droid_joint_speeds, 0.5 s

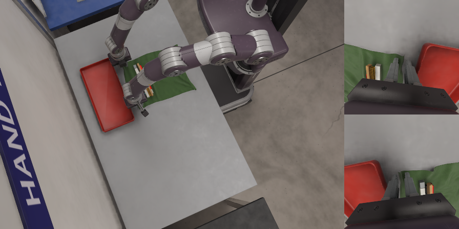R joints -10 68 14 67 0 31 -80, 537 -102 20, 1 0 -100, -100 -1 -1, 20. L joints -9 66 19 61 0 33 -81, 539 114 19, -1 0 -100, 100 1 -1, 20. Torso joints 788. Base. Camera 514 528 1462, -7 -21 -98, -93 38 -1

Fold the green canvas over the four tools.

[0.00, 0.03, 0.00, -0.03, 0.00, 0.00, 0.00, 0.79, 0.00, 0.04, -0.01, -0.03, 0.00, 0.02, 0.00, 0.78, 0.000, 0.000, 0.000, 0.000]
